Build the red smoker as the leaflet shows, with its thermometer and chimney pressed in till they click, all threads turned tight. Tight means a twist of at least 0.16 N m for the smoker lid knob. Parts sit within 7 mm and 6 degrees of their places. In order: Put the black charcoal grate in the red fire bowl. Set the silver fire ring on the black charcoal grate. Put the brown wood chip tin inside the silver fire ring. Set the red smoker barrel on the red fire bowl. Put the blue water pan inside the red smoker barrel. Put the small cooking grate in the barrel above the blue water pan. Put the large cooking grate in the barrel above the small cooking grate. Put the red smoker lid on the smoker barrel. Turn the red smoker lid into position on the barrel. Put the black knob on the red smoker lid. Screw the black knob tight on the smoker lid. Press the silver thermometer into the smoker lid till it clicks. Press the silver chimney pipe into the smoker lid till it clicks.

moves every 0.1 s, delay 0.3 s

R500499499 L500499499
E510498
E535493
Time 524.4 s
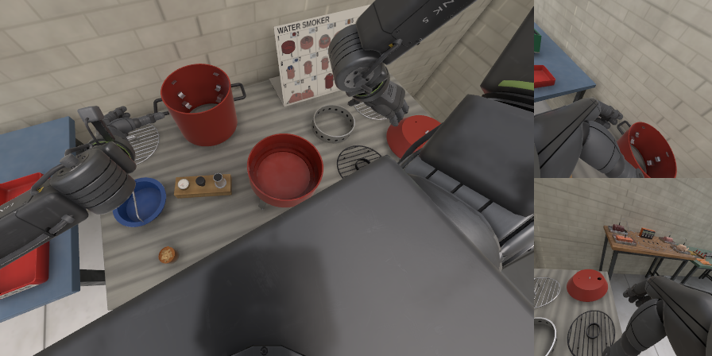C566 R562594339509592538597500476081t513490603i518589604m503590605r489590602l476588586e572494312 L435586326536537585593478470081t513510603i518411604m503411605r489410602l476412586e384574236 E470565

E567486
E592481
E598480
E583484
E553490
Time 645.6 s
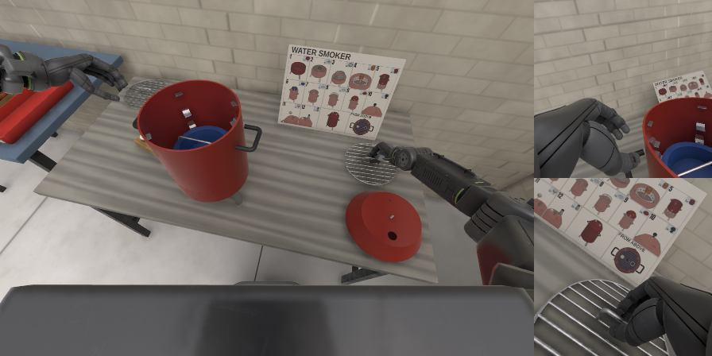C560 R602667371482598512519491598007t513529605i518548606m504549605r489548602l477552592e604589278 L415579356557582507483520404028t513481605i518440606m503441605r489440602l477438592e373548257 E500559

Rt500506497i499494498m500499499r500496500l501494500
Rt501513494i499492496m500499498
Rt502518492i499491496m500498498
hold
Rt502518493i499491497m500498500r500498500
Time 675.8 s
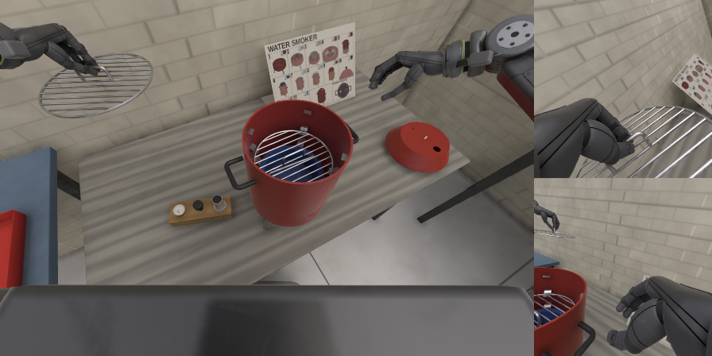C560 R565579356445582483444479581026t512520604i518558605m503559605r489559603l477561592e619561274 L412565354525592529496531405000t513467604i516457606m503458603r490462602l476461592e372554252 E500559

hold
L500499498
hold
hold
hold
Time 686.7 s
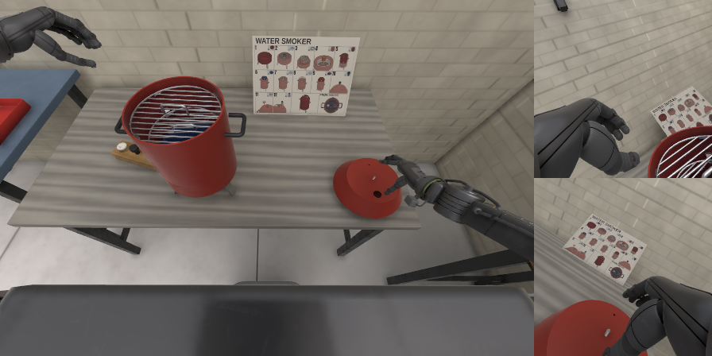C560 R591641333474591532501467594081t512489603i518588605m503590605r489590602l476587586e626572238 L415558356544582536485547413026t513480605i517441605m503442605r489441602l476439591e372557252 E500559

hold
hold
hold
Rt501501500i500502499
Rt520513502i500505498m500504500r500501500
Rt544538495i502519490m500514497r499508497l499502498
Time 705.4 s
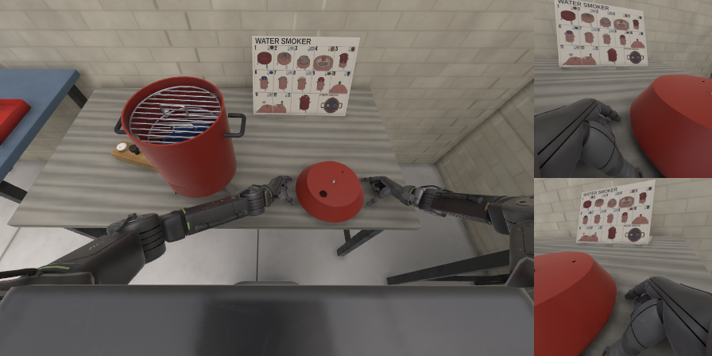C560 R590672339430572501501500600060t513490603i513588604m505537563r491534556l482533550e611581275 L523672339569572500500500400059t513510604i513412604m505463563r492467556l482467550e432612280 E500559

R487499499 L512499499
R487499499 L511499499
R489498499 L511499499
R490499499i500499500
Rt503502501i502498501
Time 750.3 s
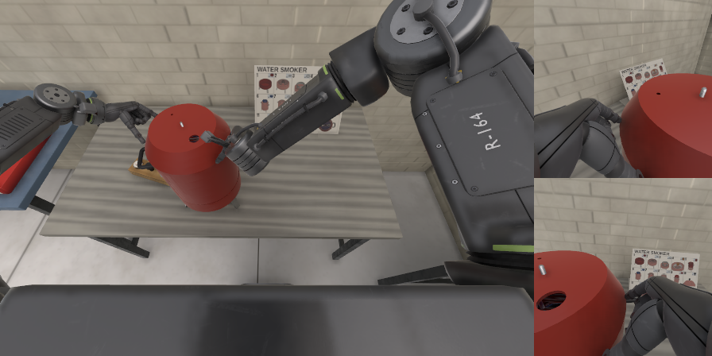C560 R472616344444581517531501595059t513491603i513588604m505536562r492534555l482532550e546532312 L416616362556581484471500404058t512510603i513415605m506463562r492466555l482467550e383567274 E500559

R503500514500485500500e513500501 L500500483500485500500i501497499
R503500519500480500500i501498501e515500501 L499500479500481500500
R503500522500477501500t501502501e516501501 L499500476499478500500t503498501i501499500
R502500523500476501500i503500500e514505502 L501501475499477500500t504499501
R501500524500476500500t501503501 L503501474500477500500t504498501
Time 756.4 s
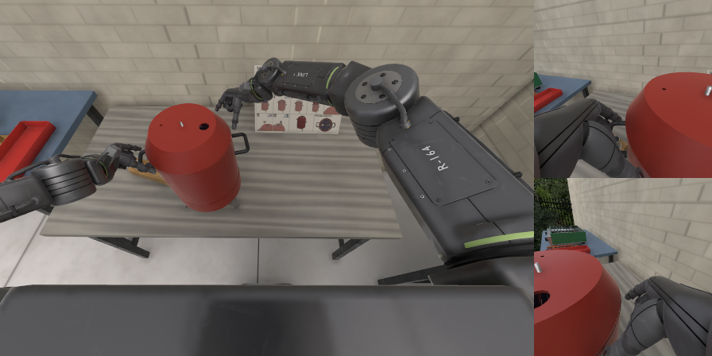C560 R469616373454581464439500579059t513491604i513588604m505536562r492534555l482532550e545556313 L419616333546581536563499422059t513510604i513412604m506463562r492466555l482467550e371552244 E500559

hold
hold
hold
hold
hold
hold
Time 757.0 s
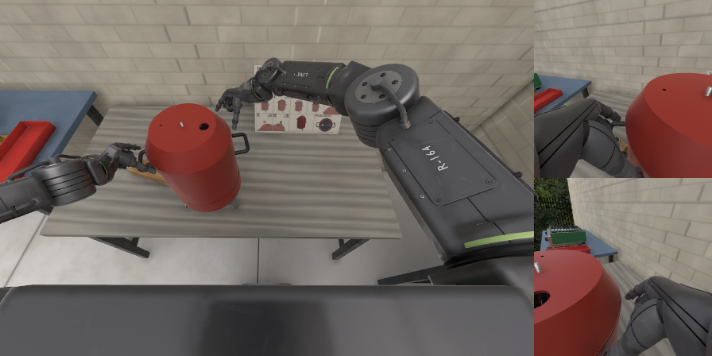C560 R469616373454581464439500579059t513491604i513588604m505536562r492534555l482532550e545556313 L419616334546581537563500422060t513510603i513412604m506463562r492466555l482467550e371552244 E500559

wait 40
R504491500 L499491497t500501500i500499500
R507481503 L495483494
R511467506 L487478490498502503500
R517457507 L480480487497505507500
R530456505501500501500 L475496485495509511500
R543462500502500501500 L474514486493512514500
R556475493503501502500 L477535488492513516500
R564487488503501502500 L481548491492513518500
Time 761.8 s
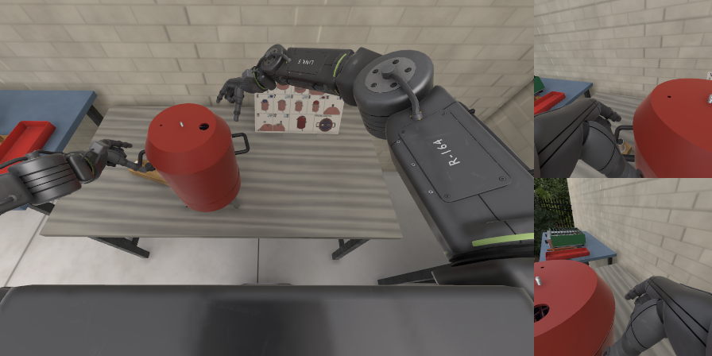C560 R472607375454581464439500579059t513491604i513588604m505536562r492534555l482532550e547550314 L415610331544583534561500421060t513511603i513412604m506463562r492466555l482467550e371547238 E500559

R568496484503501502500 L485557492492513518500
R569500482503501502500 L486561492492513518500
R569500481504501502500 L487564492492512517500
R569501480504500502500 L488564493492512517500
R570501481504500502500 L490562493492512516500
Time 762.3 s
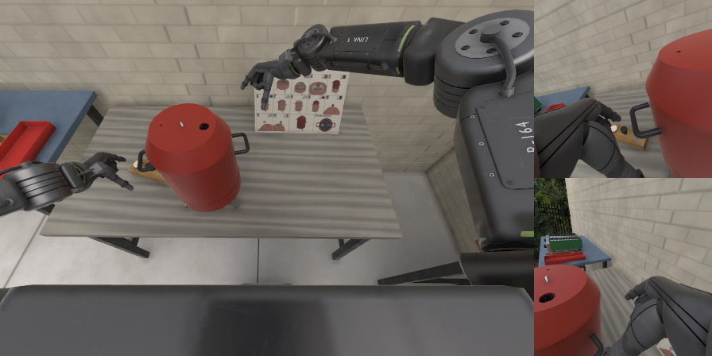C560 R494597373452582469440495580059t513491604i513588604m505536562r492534555l482532550e570540311 L405624327529594518545504411060t513511603i513412604m506463562r492466555l482467550e371548239 E500559

R570501481504500502500e553510469 L491557494493511515500
R570501482504501502500e550512466 L494545495495508512500
R570501482504501502500e546514464 L496532496497506508500
R570501482504501502500e541513463 L498518497498503505500
R569502481504501501500e536514464
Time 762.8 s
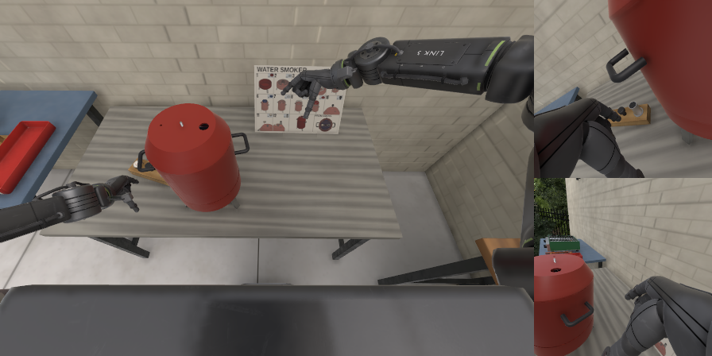C560 R525598366449582475441488580059t513491604i513588604m505536562r492534555l482532550e600540297 L398653323506600503526501403060t513511603i513412604m506463562r492466555l482467550e373563249 E500559

R567502482504501501500e531513465
R562502483503500501500e525511468
R550501487502500501500e517507476
R536501490502500501500e511505484
R520500494
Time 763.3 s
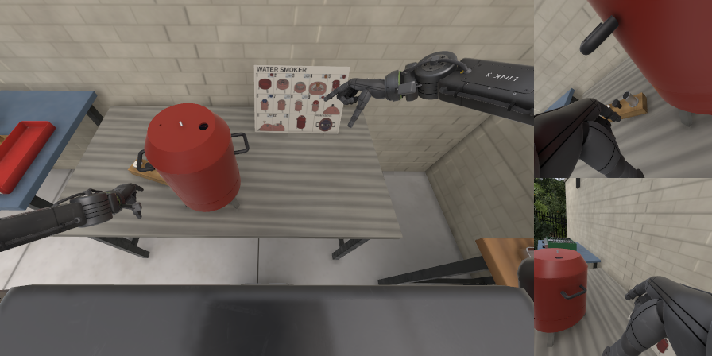C560 R550598359446582481443482580059t513491604i513588604m505536562r492534555l482532550e613544284 L397660323500600500522500403060t513511603i513412604m506463562r492466555l482467550e373565251 E500559

hold
R503499498
hold
hold
hold
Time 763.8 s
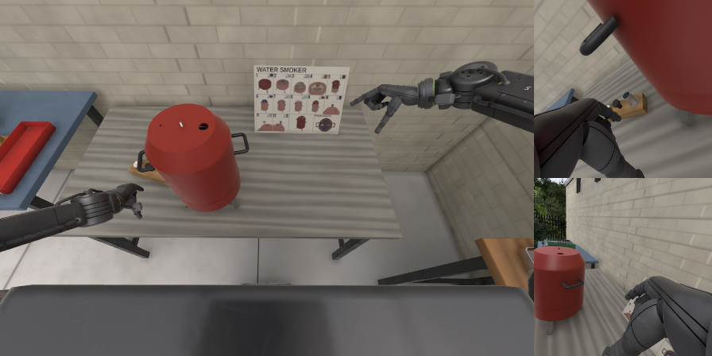C560 R565599356445582483444479580059t513491604i513588604m505536562r492534555l482532550e619547277 L397660323500600500522500403060t513511603i513412604m506463562r492466555l482467550e373566251 E500559

hold
hold
R499500499 L499500500
hold
hold
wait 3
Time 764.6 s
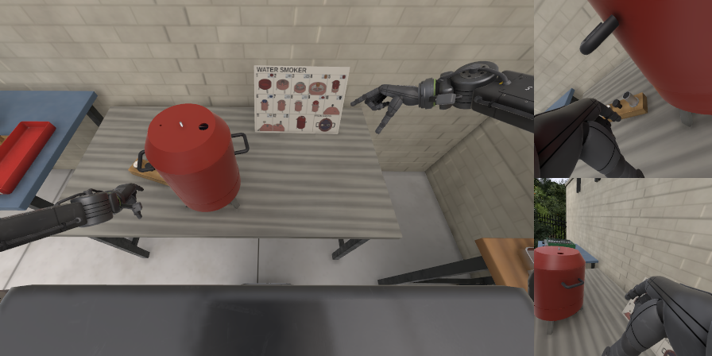C560 R565599356445582483444479580059t513491604i513588604m505536562r492534555l482532550e619547277 L397660323500600500522500403060t513511603i513412604m506463562r492466555l482467550e373566251 E500559

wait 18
Li501499500m499500504
Li503499500m499496519
Li505499500m499480535
Li506499500m500454536
Lm500453522
Lm502470506
Lm501486500
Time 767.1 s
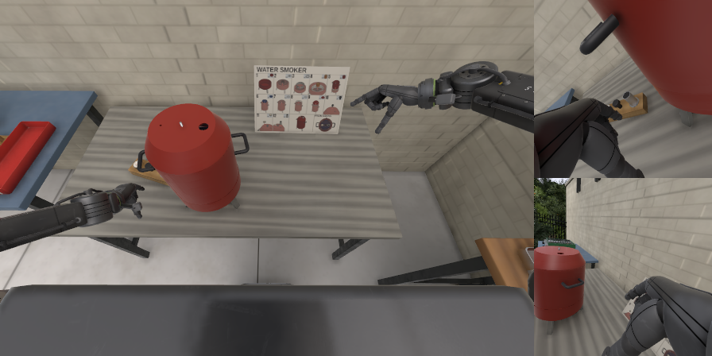C560 R565599356445582483444479580059t513491604i513588604m505536562r492534555l482532550e619547277 L397660323500600500522500403066t513511603i517411604m504453591r492466555l482467550e374566251 E500559

hold
Lm500497500
hold
hold
hold
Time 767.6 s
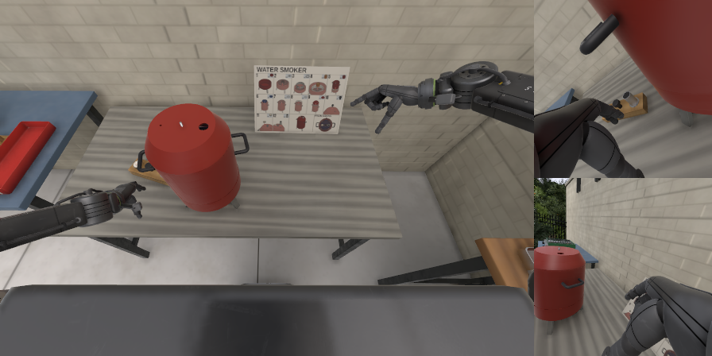C560 R565599356445582483444479580059t513491604i513588604m505536562r492534555l482532550e619547277 L397660323500600500522500403081t513511603i520411604m505410605r492466555l482467550e374566251 E500559

B500504498
B499513493
B497525485
B496536478
B495546473
B495554469
B495558466
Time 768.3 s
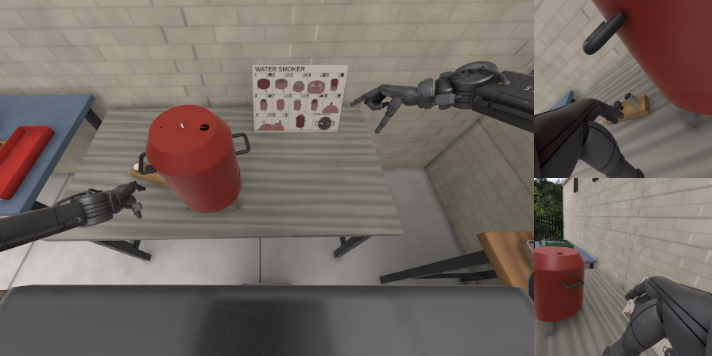C560 R564599356445582483444479580059t513491604i513588604m505536562r492534555l482532550e617547276 L395660323500600500522500403081t513511603i520411604m505410605r492466555l482467550e371566251 E500559

B495559465
B495558465
B496554468
B496547472
B496537478
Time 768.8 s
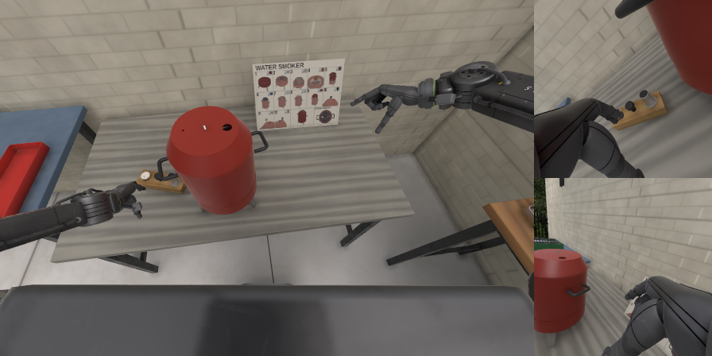C560 R565599356445582483444479580059t513491604i513588604m505536562r492534555l482532550e621547279 L397660323500600500522500403081t513511603i520411604m505410605r492466555l482467550e377566250 E500559

B497526484
B499514492
hold
hold
hold
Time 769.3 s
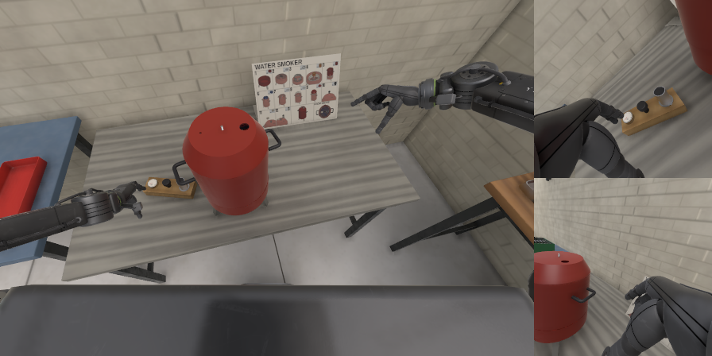C560 R566598356446582483444479580059t513491604i513588604m505536562r492534555l482532550e620547277 L398660323501600500522500403081t513511603i520411604m505410605r492466555l482467550e375566252 E500559

hold
hold
hold
hold
hold
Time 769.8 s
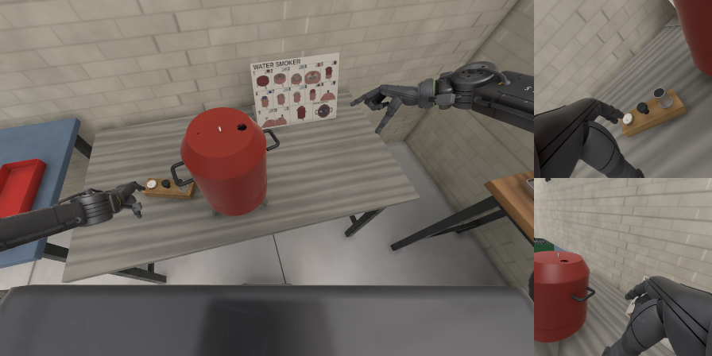C560 R565599356445582483444479580059t513491604i513588604m505536562r492534555l482532550e618547277 L396660323500600500522500403081t513511603i520411604m505410605r492466555l482467550e373566251 E500559

hold
hold
hold
hold
hold
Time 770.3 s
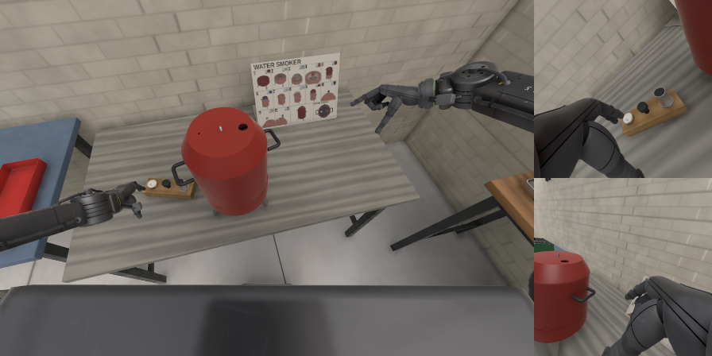C560 R565599356445582483444479580059t513491604i513588604m505536562r492534555l482532550e618547277 L397660323500600500522500403081t513511603i520411604m505410605r492466555l482467550e373566251 E500559

hold
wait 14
L500503506t499497501i500503501m500503500
L501508515t499492501i500508501m500509500
L502514528t500489501i500512501m500512500
L502520540t500488500m500512500
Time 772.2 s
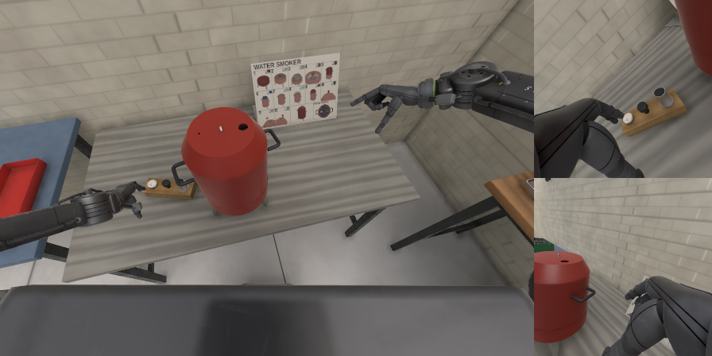C560 R565599356445582483444479580059t513491604i513588604m505536562r492534555l482532550e619547277 L397660323500600500522500403081t513510603i520412605m505411605r492466555l482467550e374566252 E500559

L502524549t500490500i500505498m500505500
L503527553t500495500i500505499m500505500
L503526553500499501500t500497500i500503500m500504500
L503524550t500494500i500501500m500502500
L503519540t500487499i500503500m500505500r500500498l500500498
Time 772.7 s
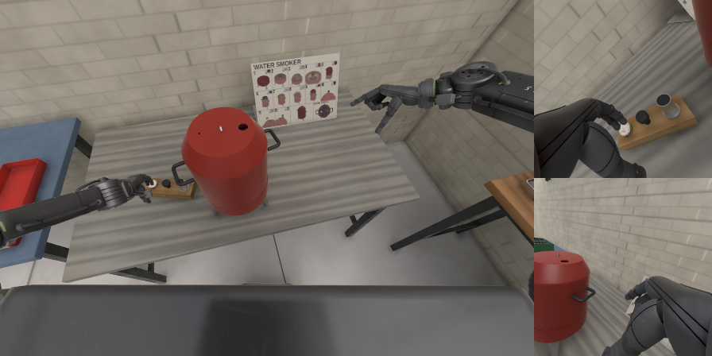C560 R565599356445582483444479580059t513491604i513588604m505536562r492534555l482532550e619547277 L397668338501600500522500403058t513495604i520425605m505424605r492466555l482467550e378574260 E500559

L502513529t500497500i500501500m500502500r499500500l500501500
L501507516t500505500m500501500
Lm500499500r500500501l500500501
L500500501
hold
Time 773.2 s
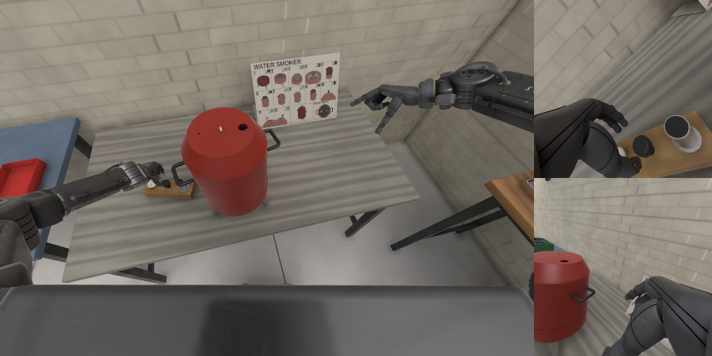C560 R565599356445582483444479580059t513491604i513588604m505536562r492534555l482532550e619547276 L398677355500600499523499403045t513487604i520429605m505430605r492466555l482467550e390584275 E500559

hold
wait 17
L500507499e506503506
L500515499
L501521499
L501522499
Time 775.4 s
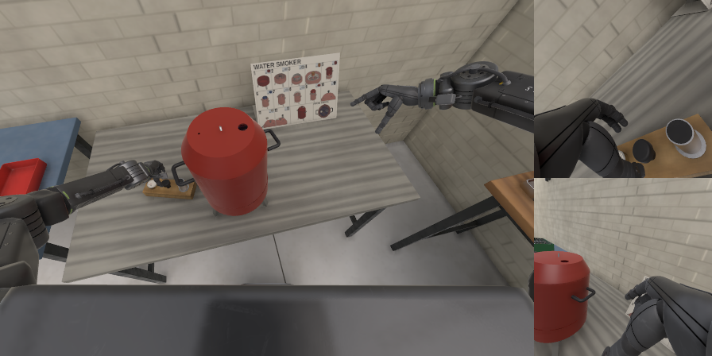C560 R565599356445582483444479580059t513491604i513588604m505536562r492534555l482532550e619547276 L398677356500600500523500403052t513493604i520429606m505429605r492466555l482467550e392586277 E500559

L501519499
L500515499
L500509498
hold
hold
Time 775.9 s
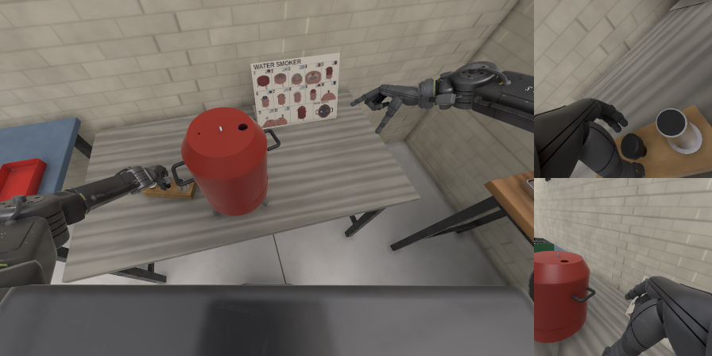C560 R565599356445582483444479580059t513491604i513588604m505536562r492534555l482532550e619547276 L398686356500600500523500403052t513493604i520429606m505429605r492466555l482467550e397590279 E500559

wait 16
Lt500498500i500501500m500502500
Lt500494500i500504500m500505500
hold
Lt500495500i500505500m500505500
Lt500496500i500505500m500505500
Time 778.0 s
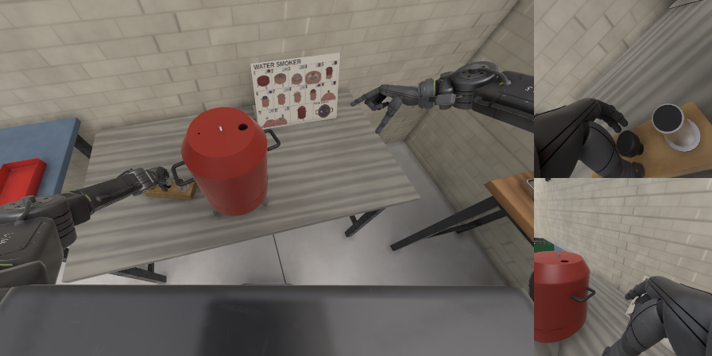C560 R565599356445582483444479580059t513491604i513588604m505536562r492534555l482532550e619547276 L398687356500600500523500403048t513491604i520430606m505431605r492466555l482467550e399592280 E500559

Lt500496500i500505500m500505500
Lt500496500i500506500m500505500
Lt500496500i500506500m500505500
Lt500496500i500506500m500505500
Lt500496500i500506500m500505500
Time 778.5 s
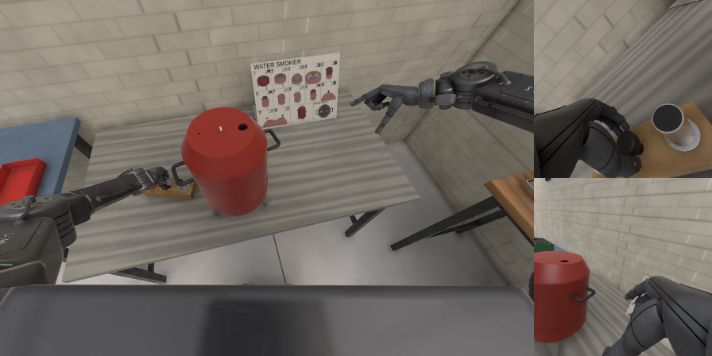C560 R565599356445582483444479580059t513491604i513588604m505536562r492534555l482532550e619547276 L398687356500600500523500403035t513485604i520437606m505438605r492466555l482467550e399592280 E500559

Lt500501500i500506500m500505500
Lt500495499i500503499m500501499
Lt501488497i499504498m500503498r500500498l500500498
Lt502482496i499505498m500504498l501500498
Lt501488498i499504499m500504499r500500497l501500498
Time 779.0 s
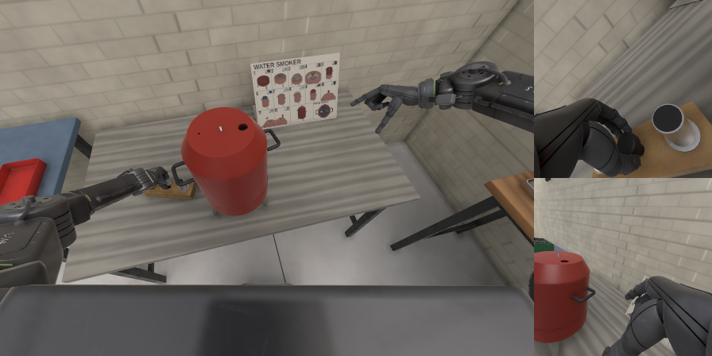C560 R565599356445582483444479580059t513491604i513588604m505536562r492534555l482532550e619547276 L398687356500600500523500403027t513484605i520445606m505444605r492466555l482467550e399592280 E500559

Lt501490498i499505499l501500498
Lt501491498r500500498
Lr500500498l500500498
hold
Lr500500498l500500498
hold
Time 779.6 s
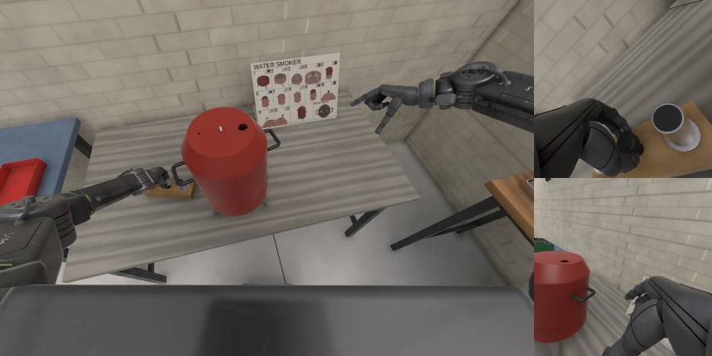C560 R565599356445582483444479580059t513491604i513588604m505536562r492534555l482532550e619547276 L398687356500600500523500403025t513481604i520443605m505443605r492466551l482467546e399592280 E500559

Lr500500498l500499498
hold
hold
Lr500499499l500499499
hold
hold
hold
Lr499499499
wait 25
L500498499
L500494499
L500486500
L501474501
L501463505
